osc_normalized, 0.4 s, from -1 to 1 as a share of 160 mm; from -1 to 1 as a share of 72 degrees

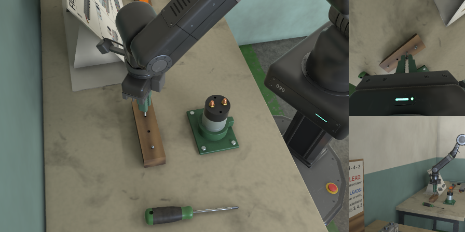R 507 -232 87, 0 1 -100, -89 -46 0, 8. Camera 803 160 731, -41 -41 -82, -74 67 4

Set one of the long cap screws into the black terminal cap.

[-0.043, 0.049, 0.255, 0.001, 0.001, 0.112, 0.99]
